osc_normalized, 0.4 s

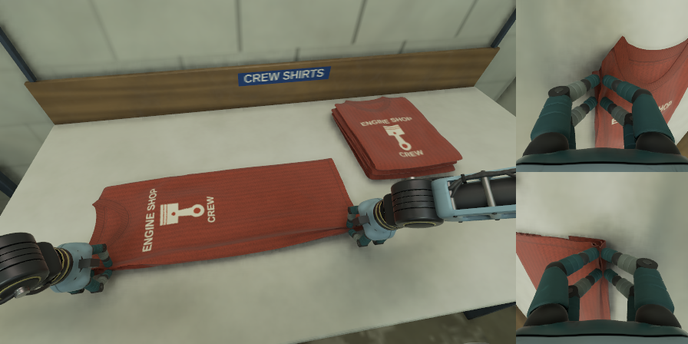R 392 -299 28, 34 0 -94, -94 0 -34, 0, tips 18 -11 128, 19 6 126, -19 10 130, -19 -6 131. L 383 299 29, 34 0 -94, 94 0 34, 1, tips 18 7 130, 19 -10 131, -19 -14 130, -19 4 130. Base. Head -9 49. Camera 130 -12 576, 65 -10 -75, -15 -99 0

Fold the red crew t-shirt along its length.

[-0.037, -0.004, 0.004, 0.004, 0.028, 0.000, 0.54, -0.001, -0.219, 0.087, 0.000, 0.284, 0.153, 0.000, 0.328, 0.185, 0.000, -0.349, 0.198, -0.035, 0.003, 0.000, -0.008, 0.039, 0.001, 0.60, -0.002, 0.276, 0.117, 0.000, -0.343, 0.201, 0.000, -0.302, 0.176, 0.000, 0.353, 0.204, 0.000, 0.000, 0.000, 0.000, 0.000]
